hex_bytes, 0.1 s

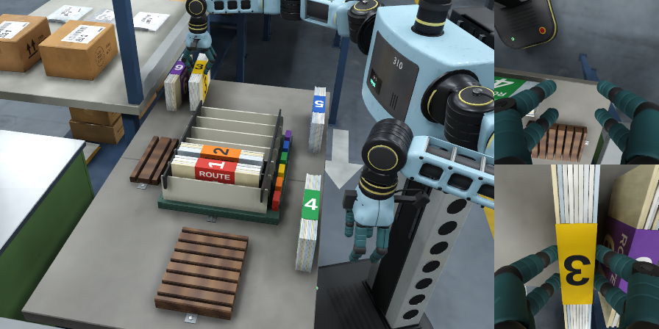R -145 717 1424, 0 100 0, -100 0 9, 30, tips 19 -23 130, 19 24 131, -19 24 131, -19 -23 131. L 225 629 563, 0 100 0, -3 0 -100, 43, tips 19 30 131, 19 -30 131, -19 -29 131, -19 30 132. Base. Camera 811, 2 62 78, 100 -2 0

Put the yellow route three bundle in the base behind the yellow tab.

83F7E76D8800800800DBE8007F480D80080D80D80080E80D8008008008008008008008008009C5800800800800800800800800800800800800800800800
